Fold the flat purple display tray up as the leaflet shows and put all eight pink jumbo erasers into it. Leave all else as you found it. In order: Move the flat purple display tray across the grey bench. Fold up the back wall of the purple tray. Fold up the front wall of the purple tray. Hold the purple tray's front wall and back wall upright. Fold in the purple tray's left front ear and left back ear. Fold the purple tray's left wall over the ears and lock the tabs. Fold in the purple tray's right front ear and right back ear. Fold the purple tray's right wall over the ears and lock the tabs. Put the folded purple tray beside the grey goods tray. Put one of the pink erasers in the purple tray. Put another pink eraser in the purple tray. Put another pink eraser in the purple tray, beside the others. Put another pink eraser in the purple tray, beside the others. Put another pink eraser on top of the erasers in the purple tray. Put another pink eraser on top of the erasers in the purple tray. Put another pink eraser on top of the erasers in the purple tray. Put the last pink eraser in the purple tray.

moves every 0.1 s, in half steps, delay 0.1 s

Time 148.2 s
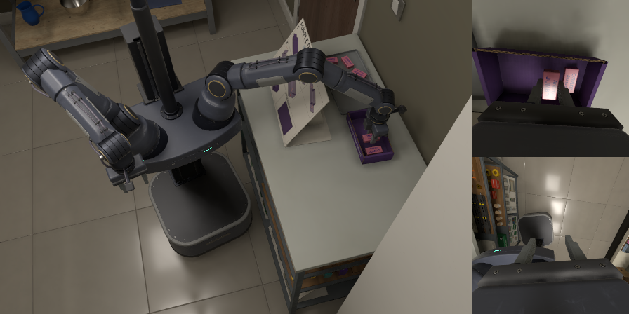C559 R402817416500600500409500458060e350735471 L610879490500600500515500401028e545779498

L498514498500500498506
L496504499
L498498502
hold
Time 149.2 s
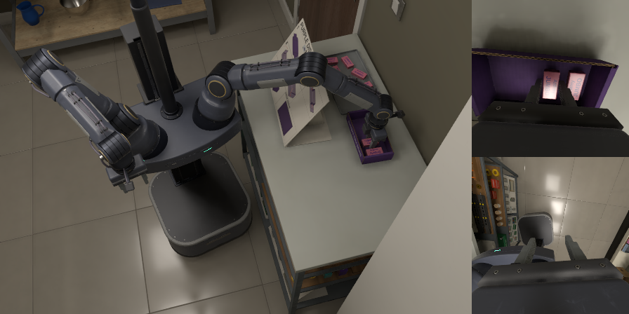C559 R402817416500600500409500458060e350735471 L610879490501600500515500401034e544777498

L490416531
L483440562497496504500
L476474589497496506500
L473492605499496508500
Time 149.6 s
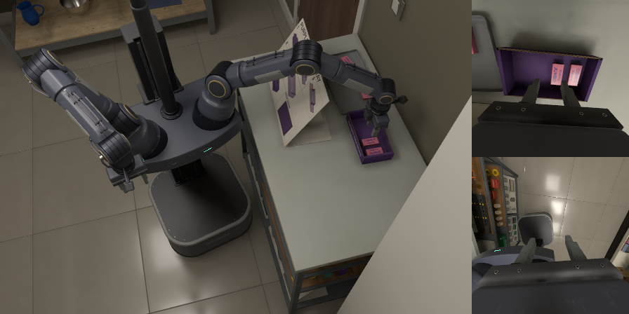C559 R401817416500600500409500458060e350735471 L608866499499600499517500401057e540768505

L473494605499496508500
L473496605499494508500
L472496609499494508500
L471496605499496508500
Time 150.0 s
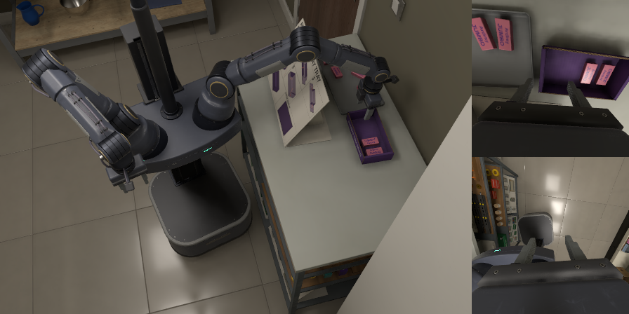C559 R402817416500600500409500458060e350735471 L603865519494600498520499402070e540766513

L471494606499496506500
L473494607499496506500
L473496603499496508500
L473496603499496508500
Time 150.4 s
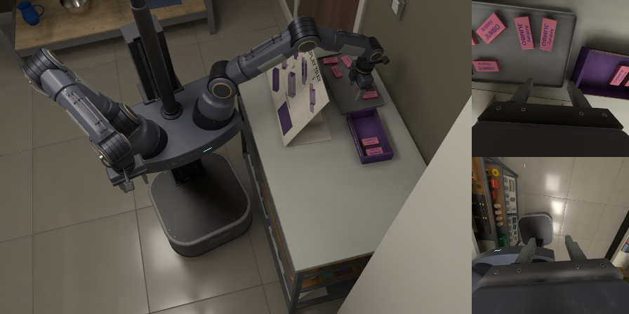C559 R402817416500600500409500458060e350735471 L597864544488599496523499403070e541766525

L471496606499494508500
L471494605499494506500
L473496605499496506500
L474506597499496506500
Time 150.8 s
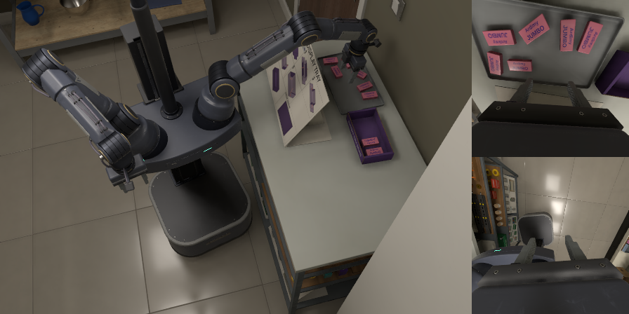C559 R402817416500600500409500458060e350735471 L592863566483598494527499404070e542770536

L477518581499496506500
L485526550
L495530517
L498522502
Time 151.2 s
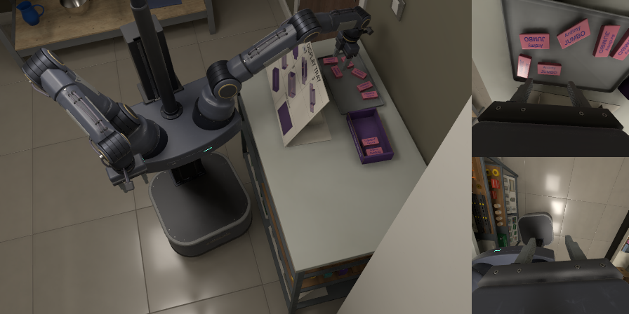C559 R402817417500600500409500458060e350735471 L588868580480598493529499404070e544777542

L498508500
hold
hold
hold
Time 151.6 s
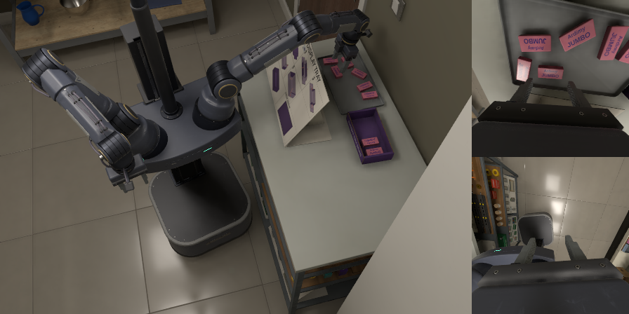C559 R402817416500600500409500458060e350735471 L588870580480598493529500404070e544777542

hold
hold
L498498498
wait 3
L498514502500500500497
L498530502502498500500
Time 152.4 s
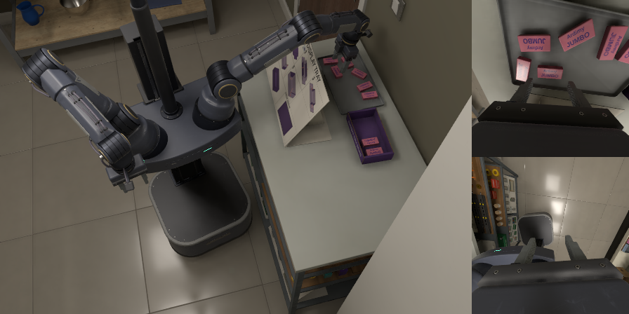C559 R402817416500600500409500458060e350735471 L588870580480598493529500404070e544777542

L498540500
L498538500
L498530500
L498524500
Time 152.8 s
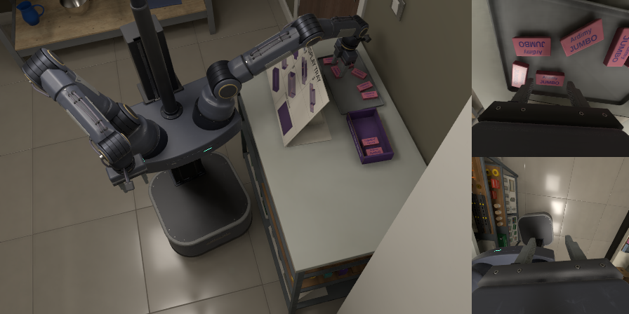C559 R402817417500600500409500458060e350735471 L588879580479598494530501405067e546783543

L498516500
L500508500
hold
hold
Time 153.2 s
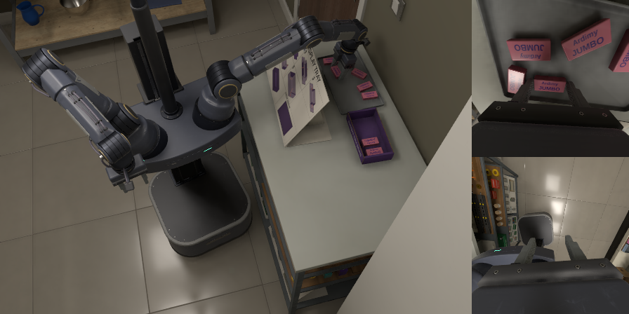C559 R402817416500600500409500458060e350735471 L588882580480598494530500405067e547784543

L498498502500500500482
hold
hold
hold
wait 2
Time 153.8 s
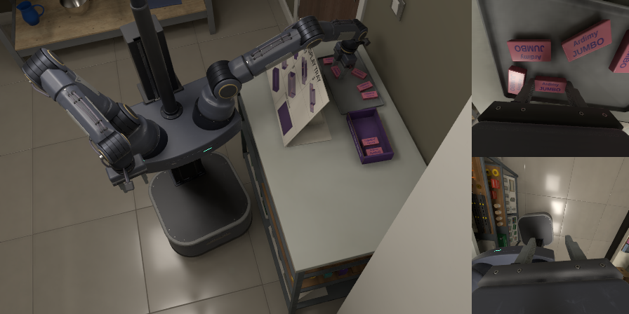C559 R402817416500600500409500458060e350735471 L588882580480598494530501405060e547784543

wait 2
L496472499
L497444495
L501420484498492498500
L504418468498484498500
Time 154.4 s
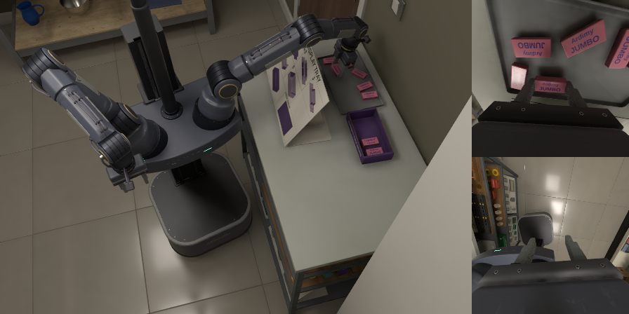C559 R402817417500600500409500458060e350735471 L588875580480598494530500405060e544778542

L509438449500474498500e490462466
L514472433500466500500
L518492424500464502500
L515496426498462500500
